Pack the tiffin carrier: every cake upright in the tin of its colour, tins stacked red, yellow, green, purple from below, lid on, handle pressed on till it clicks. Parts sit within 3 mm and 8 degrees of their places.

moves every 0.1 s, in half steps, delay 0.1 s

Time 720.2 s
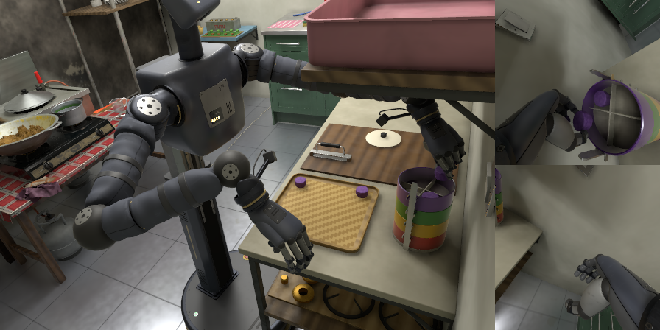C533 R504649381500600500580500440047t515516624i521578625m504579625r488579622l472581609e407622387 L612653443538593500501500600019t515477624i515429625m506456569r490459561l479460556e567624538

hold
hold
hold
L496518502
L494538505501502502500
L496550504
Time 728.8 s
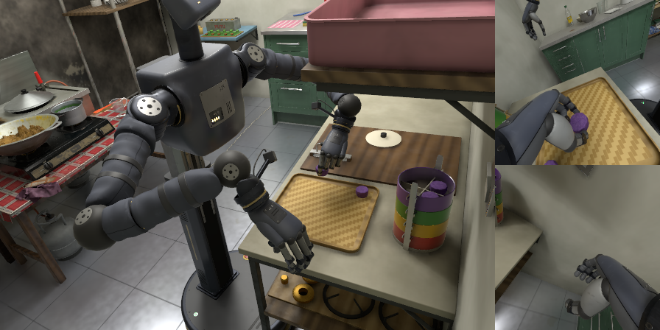C533 R504649381500600500580500440047t515516624i521578625m504579625r488579622l472581609e407622387 L545677495473596507536503593020t515478624i515428625m506457569r490459561l478460555e557632591

L563454429500484500500
L565454428500484500500
L565456428500484500500
L565456428499482498500e524486432
L565454428499482498500
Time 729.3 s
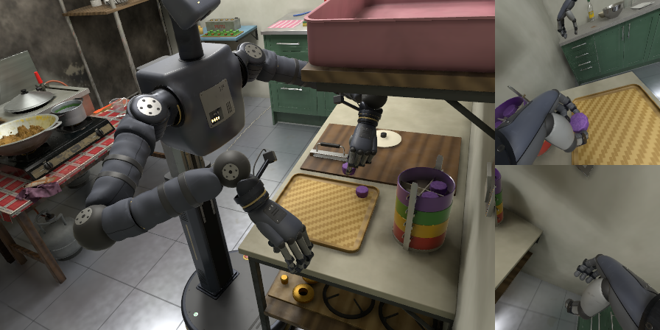C533 R504649381500600500580500440047t515516624i521578625m504579625r488579622l472581609e407622387 L564663473472596502519503598020t515478624i515428625m506457569r490459561l478460555e564632572

L563454429499484498500
L563456429500484500500
L565458428500484500500
L565460428499484498500
L564466426499484498500
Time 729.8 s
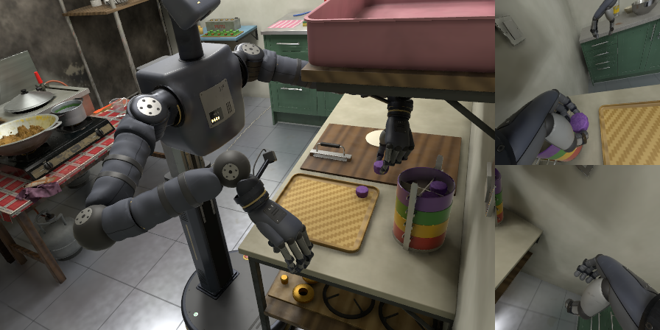C533 R504649381500600500580500440047t515516624i521578625m504579625r488579622l472581609e407622387 L582652453472596498505503600020t515477624i515428625m506457569r490459561l478460555e568626551

L565472428499484498500
L552492443499486498500
L531518467499490498500
L513530487
hold
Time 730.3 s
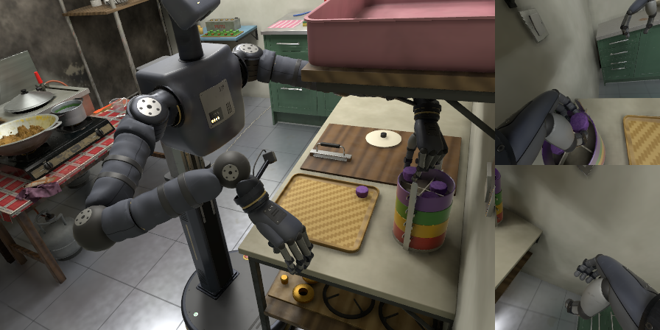C533 R504649381500600500580500440047t515516624i521578625m504579625r488579622l472581609e407622387 L591653443472596496496503600020t515477624i515428625m506457569r490459561l478460555e567622536

hold
hold
hold
hold
L501520502e501500506
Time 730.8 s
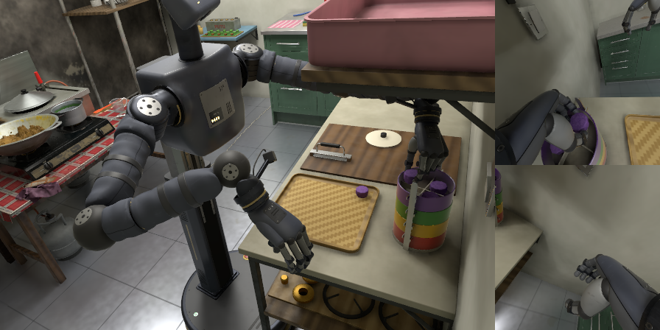C533 R504649381500600500580500440047t515516624i521578625m504579625r488579622l472581609e407622387 L591653443473596496496503600020t515477624i515428625m506457569r490459561l478460555e567623536

L501538506e499512507
L503550505e495522503
L501552502
L499542498
L499528498
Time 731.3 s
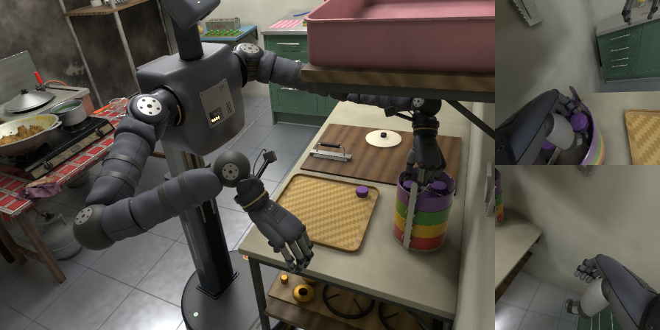C533 R504649381500600500580500440047t515516624i521578625m504579625r488579622l472581609e407622387 L591665443472596496496503600020t515477624i515428625m506457569r490459561l478460555e565627537

L500514500
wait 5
Lt500498500i500502500
Lt500501500i500501500
Lt500502500i500498500
Lt500503500i500497500
hold
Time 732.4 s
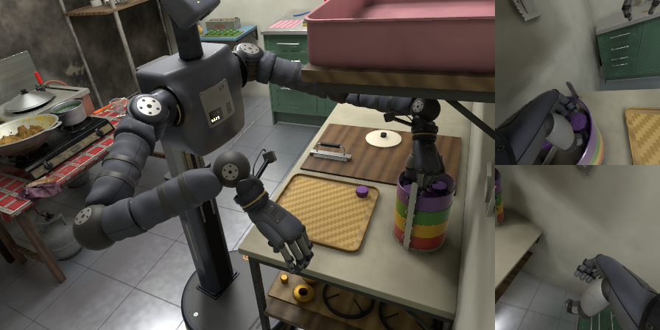C533 R504649381500600500580500440047t515516624i521578625m504579625r488579622l472581609e407622387 L591667443473596496496504600021t515479624i515428625m506457569r490459561l478460555e565628537

hold
Li500497500
Lt500502500
L500488500
L500464500i499498500
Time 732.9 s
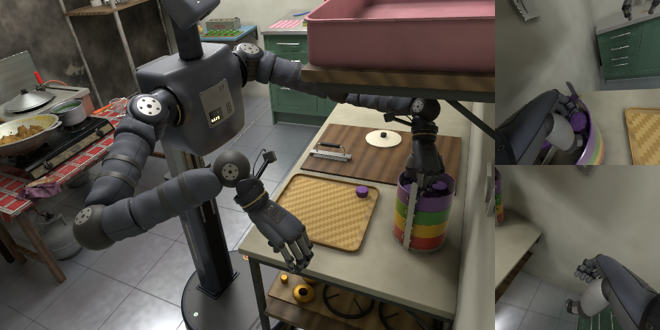C533 R504649381500600500580500440047t515516624i521578625m504579625r488579622l472581609e407622387 L591666443472596496496503600025t515481624i515425625m506457569r490459561l478460555e565628537

L500434500i500499500m500500502r500500502l500500501
L498412501m500500503l500501502
L493420517502492495500m500500504l501501503
L485456543505482488500m500500503r500500502l501501503
L480494563508474485500m500500502r500500502e515496593
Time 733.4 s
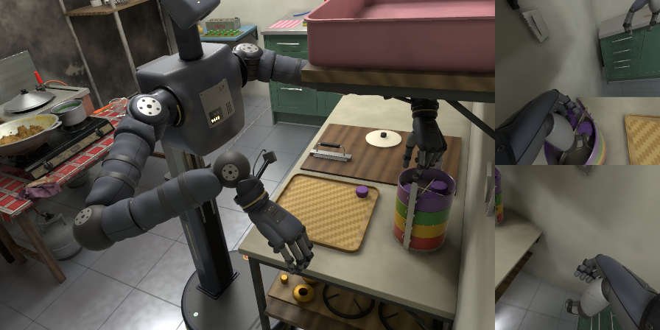C533 R504649381500600500580500440047t515516624i521578625m504579625r488579622l472581609e407622387 L590649449479598496487501599026t515481624i515424625m506457573r490459564l479461558e568622544

L476512570510470484500r500500502e508498594
L475520571510468484500t500501500m500500501r500500502l500500501
L473526567510470484500
L475540566512470483500
L476556565512470483500
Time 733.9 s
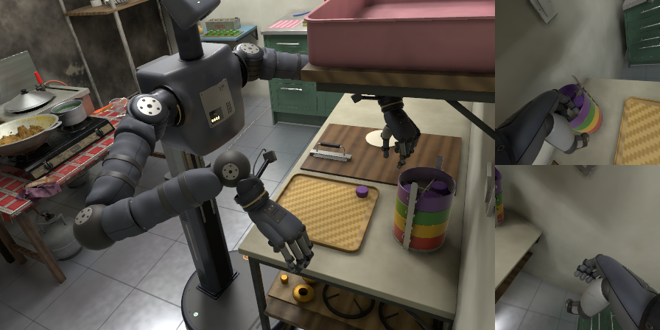C533 R504649381500600500580500440047t515516624i521578625m504579625r488579622l472581609e407622387 L584655466494600501462497592026t515482624i515424625m506457574r490459566l478461560e568622566

L476572565510470484500
L479582562510472484500
L480586559510474484500
L479588557510474484500
L479588557510472484500
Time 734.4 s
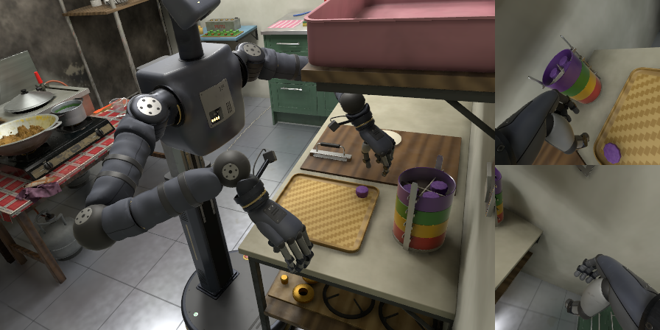C533 R504649381500600500580500440047t515516624i521578625m504579625r488579622l472581609e407622387 L579677483508599510438497579026t515482624i515424625m506457574r490459566l478461560e563629579

L481586556508474485500
L484572548507478488500e483524515
L488552535506484490500
L495530521504490494500
L497514508
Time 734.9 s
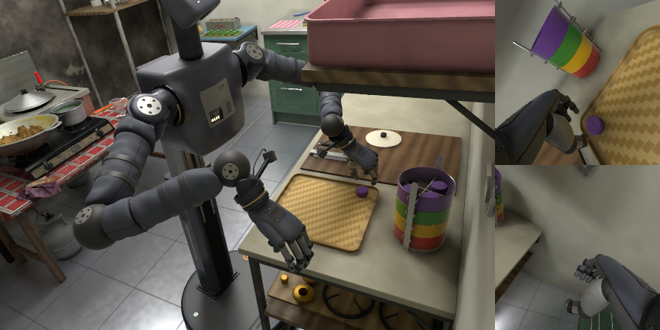C533 R504649381500600500580500440047t515516624i521578625m504579625r488579622l472581609e407622387 L575694495516597517425500566026t515482624i515424625m506457574r490459566l478461560e559636583

hold
L500500500502500499500
hold
hold
L500518500t500503500i500498500
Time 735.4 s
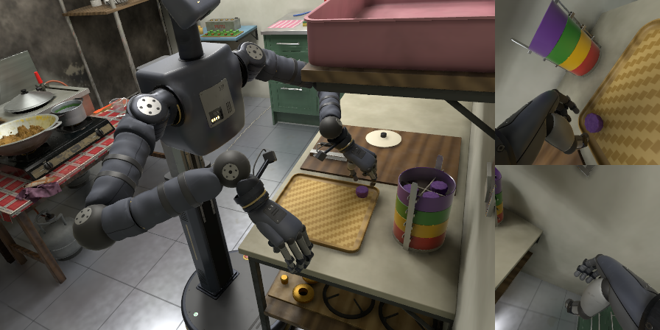C533 R504649381500600500580500440047t515516624i521578625m504579625r488579622l472581609e407622387 L575694495516597518425500566026t515482624i515424625m506457574r490459566l478461560e559636582

L498538501
L499544503
L498538501
L498524501
hold
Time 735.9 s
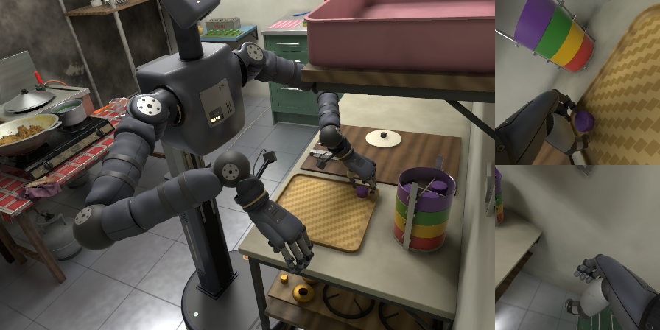C533 R504649381500600500580500440047t515516624i521578625m504579625r488579622l472581609e407622387 L575703495516597518425500566030t515485624i515422625m506457574r490459566l478461560e557640582

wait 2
Lt500495500i500504500
hold
Li500504500
Lt500496500i500504500
Li500504500
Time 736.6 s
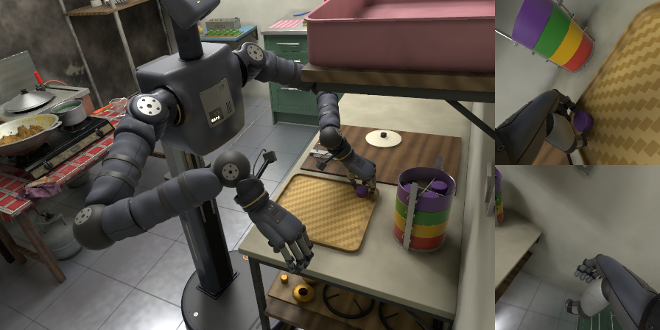C533 R504649381500600500580500440047t515516624i521578625m504579625r488579622l472581609e407622387 L575703495516597518425500566022t515479624i515428625m506457574r490459566l478461560e557640582

Lt500497500i500504500
Lt500500501i500501500
Lt500497500i500503500m500500498r500500498l501500498
Lm500500497r500500497
Lt500495499i500504499m500500497l501500497
L500488500t500495499i500505499m500500497r500500497
L500464500l500499498
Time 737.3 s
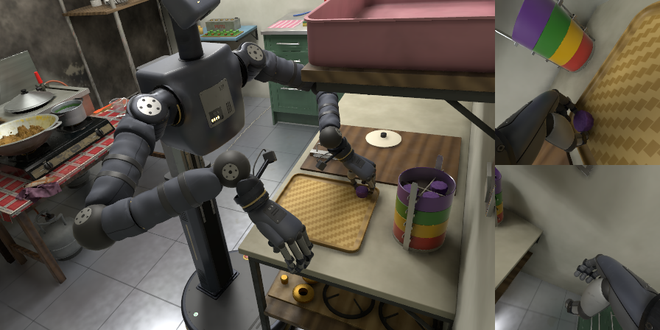C533 R504649381500600500580500440047t515516624i521578625m504579625r488579622l472581609e407622387 L575702495516597518425500566019t515478624i515430625m506457571r490459563l479461557e557639582

L502440495500498500500m500500498
L502424486500492500500l500499499e518478482
L506418468500482500500e523486455
L510416448500472500500e525496423
L513416436500466500500
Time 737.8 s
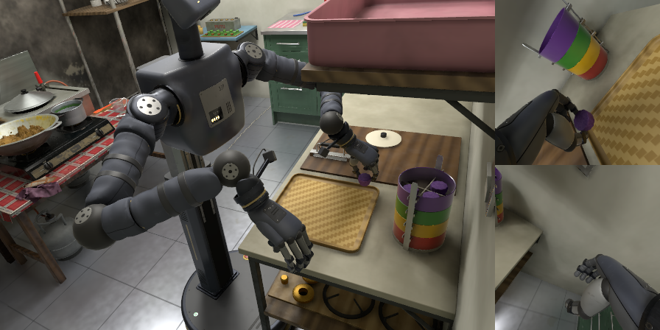C533 R504649381500600500580500440047t515516624i521578625m504579625r488579622l472581609e407622387 L576683489514597520417500556018t515477624i515430625m506457569r490459561l479460555e562636573

L515416430500462500500
L515418430501462502500
L514418433503462501500
L514418433502462499500e504464386
L516418432500462500500e509428397
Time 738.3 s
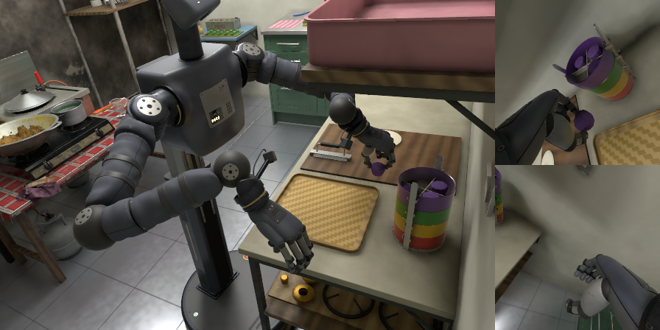C533 R504649381500600500580500440047t515516624i521578625m504579625r488579622l472581609e407622387 L580658469504597524402499520018t515477624i515430625m506457569r490459561l479460555e565631543

L530426434500466500500e513394413
L553436440499472498500e508388429
L574460452499480498500e498416447
L591488464e492458461
L581514478e492490475
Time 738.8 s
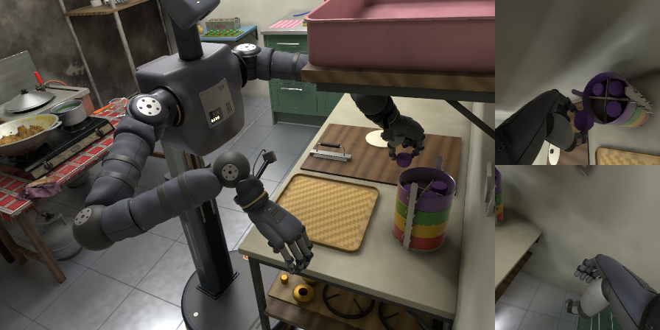C533 R504649381500600500580500440047t515516624i521578625m504579625r488579622l472581609e407622387 L598647455500597525400500501018t515477624i515431625m506457569r490459561l479460555e566609525

L548534490
L519538497
hold
hold
hold
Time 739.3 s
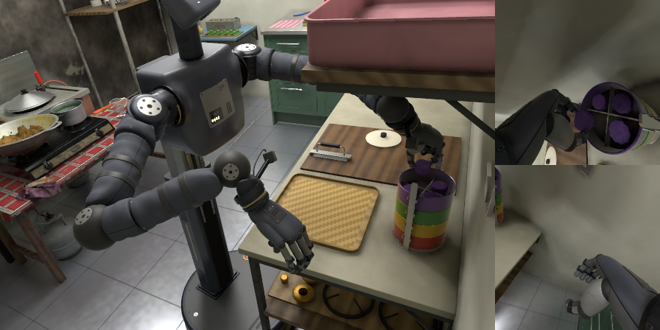C533 R504649381500600500580500440047t515516624i521578625m504579625r488579622l472581609e407622387 L602653454500597524400500502018t515477624i515431625m506457569r490459561l479460555e565611523

hold
hold
L498520501500498500500
L498538501
L498552501
L500554500
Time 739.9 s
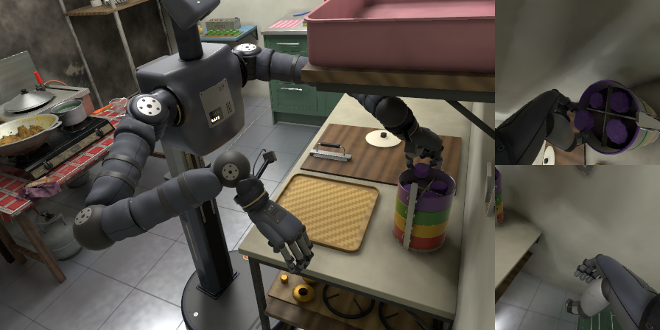C533 R504649381500600500580500440047t515516624i521578625m504579625r488579622l472581609e407622387 L602658454500597524400500501018t515477624i515431625m506457569r490459561l479460555e564614523

L498546501
L498530501
L500514500
hold
hold
